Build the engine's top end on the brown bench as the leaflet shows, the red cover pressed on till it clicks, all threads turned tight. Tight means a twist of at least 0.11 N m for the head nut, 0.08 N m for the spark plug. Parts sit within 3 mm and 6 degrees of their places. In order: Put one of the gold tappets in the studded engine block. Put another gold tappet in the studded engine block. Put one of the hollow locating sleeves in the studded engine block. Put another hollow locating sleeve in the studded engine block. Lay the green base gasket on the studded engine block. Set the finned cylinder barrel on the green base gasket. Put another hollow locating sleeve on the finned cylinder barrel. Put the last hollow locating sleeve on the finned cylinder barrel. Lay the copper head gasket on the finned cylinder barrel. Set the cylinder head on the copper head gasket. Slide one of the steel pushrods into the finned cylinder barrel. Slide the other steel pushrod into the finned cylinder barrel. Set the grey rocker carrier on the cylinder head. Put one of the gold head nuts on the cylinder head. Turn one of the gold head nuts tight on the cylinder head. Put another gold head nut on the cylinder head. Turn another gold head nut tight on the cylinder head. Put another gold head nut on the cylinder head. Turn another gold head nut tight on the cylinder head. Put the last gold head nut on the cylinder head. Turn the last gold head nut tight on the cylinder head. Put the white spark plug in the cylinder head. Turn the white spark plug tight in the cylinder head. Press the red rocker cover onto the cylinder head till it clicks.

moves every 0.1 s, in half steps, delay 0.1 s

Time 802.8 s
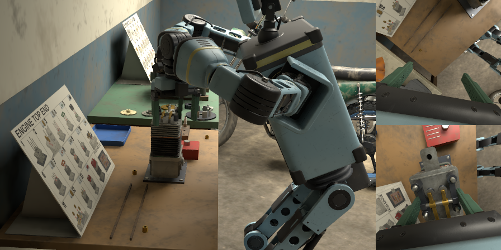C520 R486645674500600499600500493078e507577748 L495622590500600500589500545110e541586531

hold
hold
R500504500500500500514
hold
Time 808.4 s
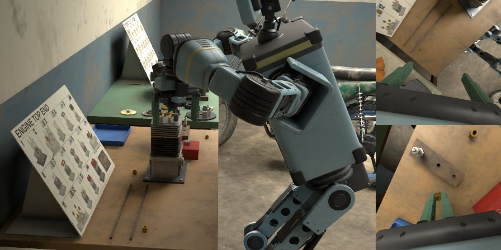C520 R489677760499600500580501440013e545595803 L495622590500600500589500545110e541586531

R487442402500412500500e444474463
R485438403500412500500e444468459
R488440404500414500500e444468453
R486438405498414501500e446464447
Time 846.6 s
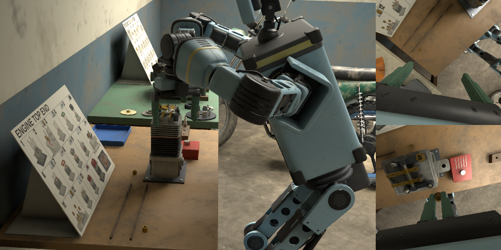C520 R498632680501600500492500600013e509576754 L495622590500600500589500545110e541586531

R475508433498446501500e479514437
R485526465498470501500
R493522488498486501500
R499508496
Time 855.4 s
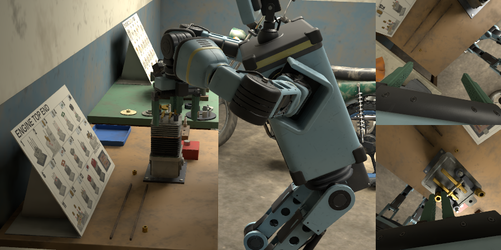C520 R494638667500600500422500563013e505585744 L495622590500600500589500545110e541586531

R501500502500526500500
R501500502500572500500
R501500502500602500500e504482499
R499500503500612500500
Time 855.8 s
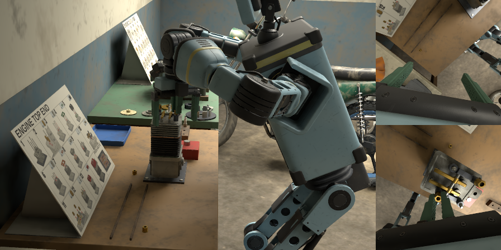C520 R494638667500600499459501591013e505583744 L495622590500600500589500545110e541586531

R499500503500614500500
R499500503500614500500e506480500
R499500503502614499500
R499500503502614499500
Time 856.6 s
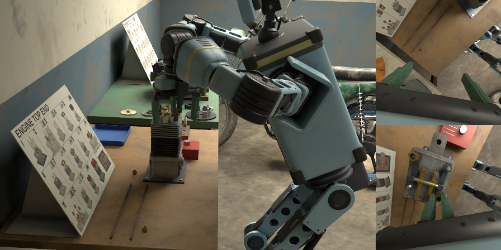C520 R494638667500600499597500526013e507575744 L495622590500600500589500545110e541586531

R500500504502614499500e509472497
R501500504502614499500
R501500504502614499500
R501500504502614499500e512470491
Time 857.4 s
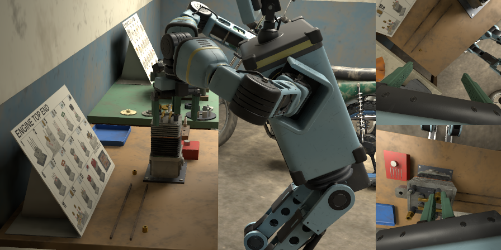C520 R494638667500600499509499400013e512563740 L495622590500600500589500545110e541586531

R501500504502614499500
R501500504502614499500e518466485
R501500502500614500500
R501500502500614500500e522462479
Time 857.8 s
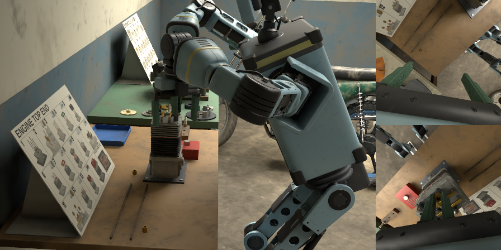C520 R494638667500600499430499429013e515556737 L495622590500600500589500545110e541586531

R501498502502588499500
R501498502502542499500
hold
hold
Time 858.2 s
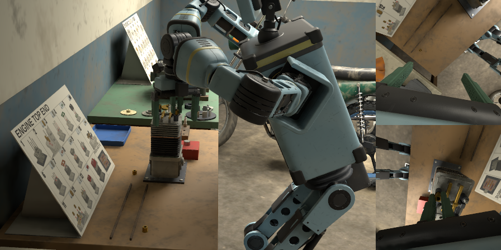C520 R494638667500600499407500463013e518552735 L495622590500600500589500545110e541586531

R501498502500500500512
hold
hold
hold
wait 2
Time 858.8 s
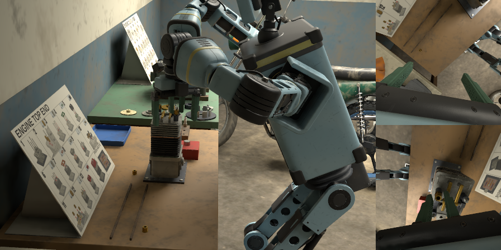C520 R494638668500600499407500463025e518552735 L495622590500600500589500545110e541586531

R500500500500492500500
R500502500500450500500
R500502500500408500500e482528515
R500500500500390500500
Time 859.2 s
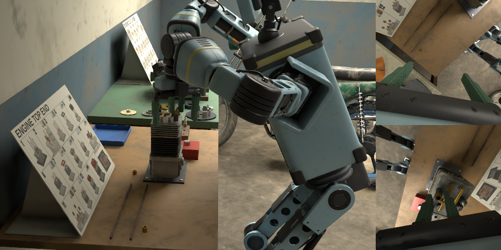C520 R494638667500600499427500432025e515555737 L495622590500600500589500545110e541586531

R500500500500386500500e483532517
R500502500500386500500
R500500500500386500500e485530512
R500500500500386500500
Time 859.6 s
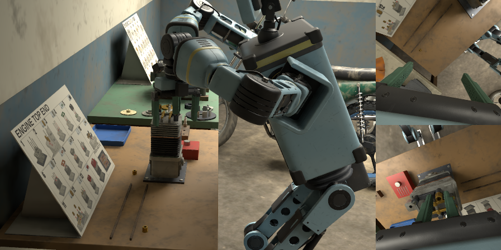C520 R494638668500600499505499400025e512563741 L495622590500600500589500545110e541586531

R500500500500386500500
R500502500500386500500e488530507
R500500500500386500500
R500500500500386500500e491524503
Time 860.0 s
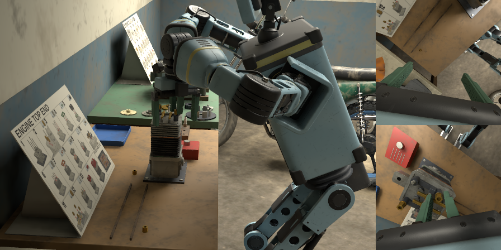C520 R494638668500600499580499440025e509570743 L495622590500600500589500545110e541586531

R500500500500386500500
R500500500500386500500e493522503
R500502500500388500500
R499500498500388500500e494518502
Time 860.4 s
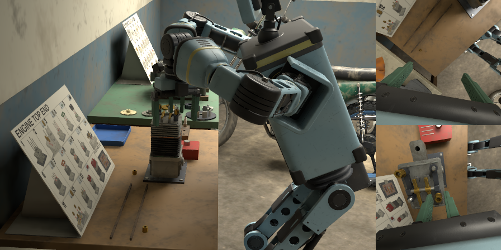C520 R494638668500600499598500522025e507575744 L495622590500600500589500545110e541586531

R500500500500386500500
R500500500501386502500
R500502500500386500500e495520504
R500500500500386500500
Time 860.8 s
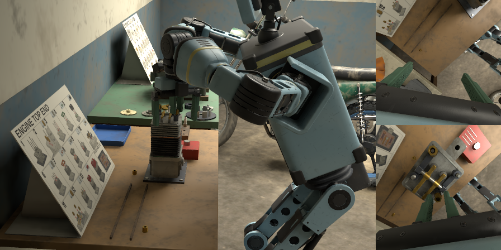C520 R494638668500600499546500589025e506580744 L495622590500600500589500545110e541586531

R500500500500386500500e496514501
R500500500500386500500
R500500500500386500500
R500502500500386500500e496518501
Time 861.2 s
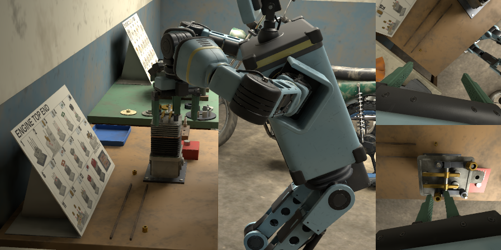C520 R494638668500600500461501592025e505584744 L495622590500600500589500545110e541586531

R500500500500394500500
R500500500500434500500
R500500500
hold
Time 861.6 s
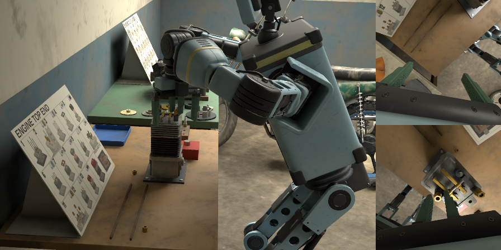C520 R494638668500600500421500561025e504586744 L495622590500600500589500545110e541586531

hold
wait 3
R500498500
hold
hold
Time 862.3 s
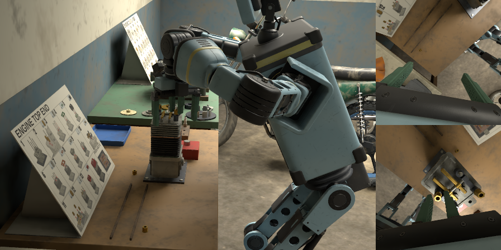C520 R494638668500600500421500562025e504586744 L495622590500600500589500545110e541586531

hold
R500500500500500500475
hold
hold
hold
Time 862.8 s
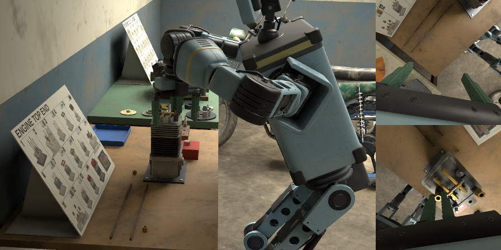C520 R494638667500600500421500562013e504586744 L495622590500600500589500545110e541586531

R498500501500526500500e503488501
R498500501500572500500
R498500501501604502500
R498500501501614502500e504480499
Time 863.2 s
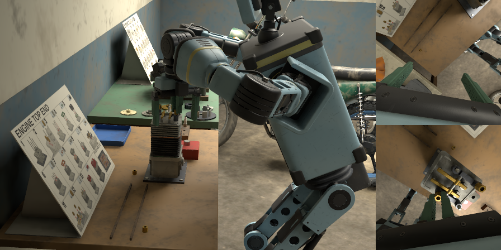C520 R494638667501600499448501585013e505584744 L495622590500600500589500545110e541586531

R498500501500614500500
R499500503500614500500
R499500503501614502500e506478498
R499500503502614499500
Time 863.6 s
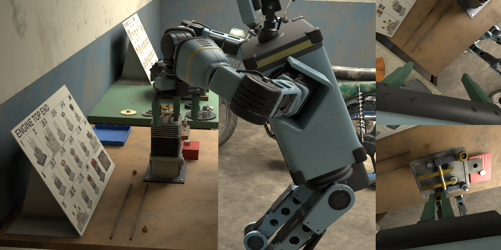C520 R494638667500600499531501595013e506580744 L495622590500600500589500545110e541586531

R499500503502616499500e505480496
R499500503503616501500
R500500504503614501500e507474497
R500500504502614499500
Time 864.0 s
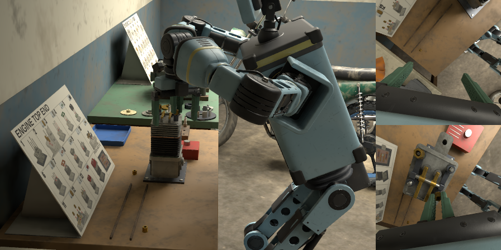C520 R494638667500600499593500537013e507575744 L495622590500600500589500545110e541586531

R500500504502614499500e509472497
R500500504502614499500
R501500504502616499500e511470494
R501500504502616499500
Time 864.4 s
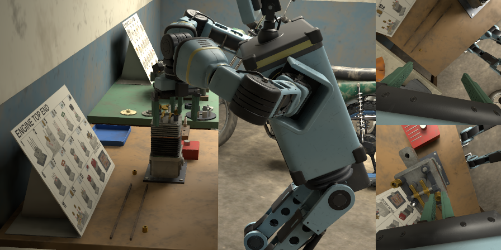C520 R494638667500600499588499453013e509570742 L495622590500600500589500545110e541586531

R501500504502614499500
R501500504502614499500e514468491
R501500504502614499500
R501500504502614499500
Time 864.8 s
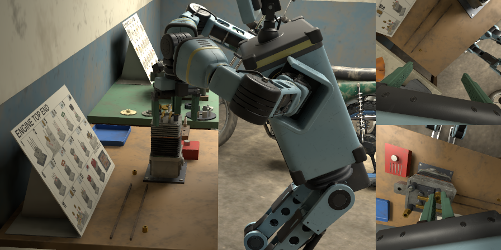C520 R494638667500600499520499402013e511564741 L495622590500600500589500545110e541586531

R503500503502616499500e516466486
R503500503502616499500
R503500503502614499500e519464482
R503500501500614500500
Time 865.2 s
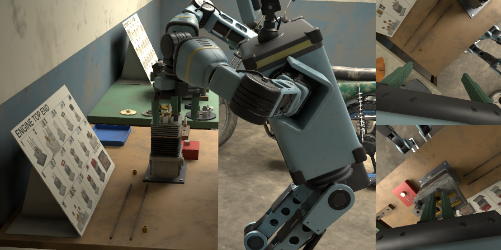C520 R494638667500600499438499422013e515557738 L495622590500600500589500545110e541586531

R501500502500588500500
R501500502502542499500e511484489
hold
hold
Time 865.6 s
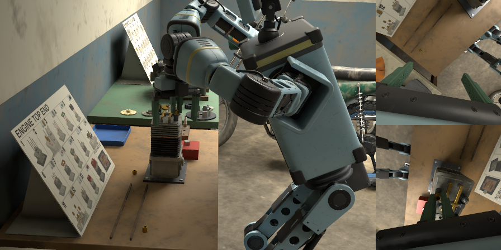C520 R494638667500600499407500463013e517553735 L495622590500600500589500545110e541586531

hold
R501500502500500500512
hold
hold
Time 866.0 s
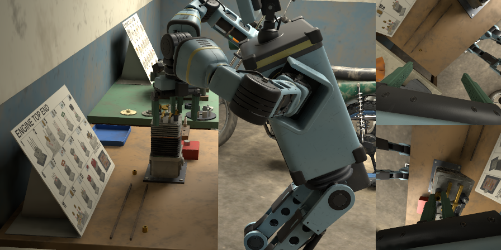C520 R494638668500600499407500463025e517553736 L495622590500600500589500545110e541586531

hold
R499500498500474500500
R502500499500426500500
R500500500500396500500e482530515
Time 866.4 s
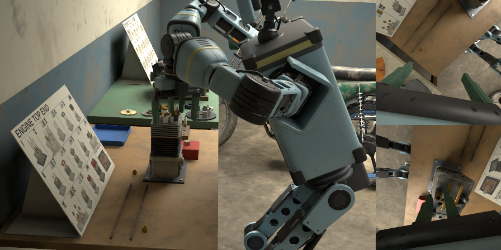C520 R494638667500600499414500448025e516556737 L495622590500600500589500545110e541586531

R498500501500388500500
R500500500500386500500e484530514
R500500500500386500500
R500500500500386500500e485530512
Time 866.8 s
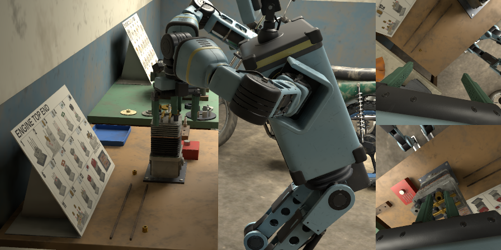C520 R494638668500600499483499401025e512562740 L495622590500600500589500545110e541586531

R500502500500386500500
R500502500500386500500e488528509
R500502500500386500500
R500498500500386500500e491524505
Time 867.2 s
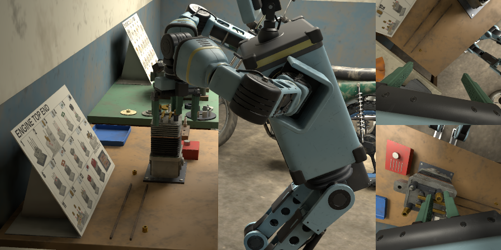C520 R494638668500600499565499424025e509569743 L495622590500600500589500545110e541586531

R500500500500386500500
R500500500500386500500e491526505
R500500500500386500500
R499500498500388500500e494518500
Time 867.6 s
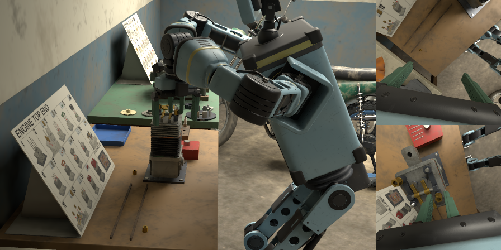C520 R494638668500600499600500501025e507575744 L495622590500600500589500545110e541586531

R500502500500388500500
R502500499501386502500
R502502499500386500500e496516500
R499500498500386500500
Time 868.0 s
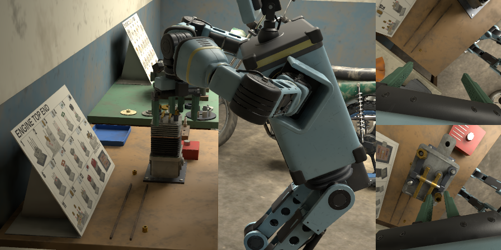C520 R494638667500600499564500577025e506579744 L495622590500600500589500545110e541586531

R500500500500386500500
R500500500500386500500e496516501
R498500501500386500500
R500500500500386500500e497516503
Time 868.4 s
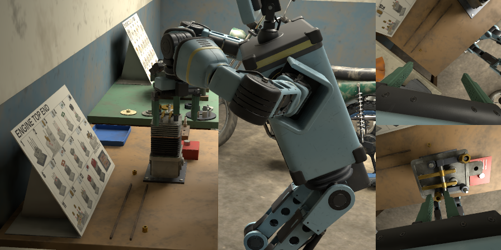C520 R494638668500600500482500598025e505583744 L495622590500600500589500545110e541586531

R500502500500386500500
R500500500500412500500
R500500500500458500500e500500500
hold
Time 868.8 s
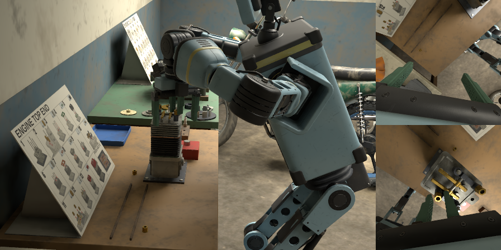C520 R494638667500600500422500562025e504586744 L495622590500600500589500545110e541586531

hold
hold
R500500500500500500475
hold
